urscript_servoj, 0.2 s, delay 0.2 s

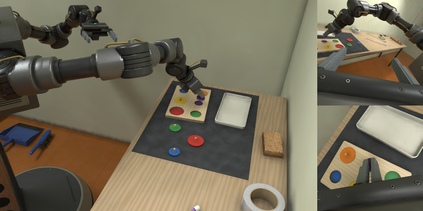R joints 103 30 -117 77 -49 -13 -40, 752 -290 67, 60 -3 -80, -4 -100 0, 7. L joints 47 35 -26 123 -56 15 -94, 451 53 232, 1 -100 -10, -99 -3 16, 110. Torso joints 616. Camera 110 -1174 778, 37 73 -58, 90 -44 1
servoj([1.7985, 0.5159, -2.0458, 1.3451, -0.8556, -0.2256, -0.6960]) # right
rq_move(240) # right
servoj([0.8221, 0.6148, -0.4507, 2.1528, -0.9700, 0.2596, -1.6409]) # left
rq_move(0) # left
set_torso([0.616])

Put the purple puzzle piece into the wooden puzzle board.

servoj([1.7789, 0.5057, -2.0447, 1.3547, -0.8358, -0.2466, -0.7010]) # right
rq_move(254) # right
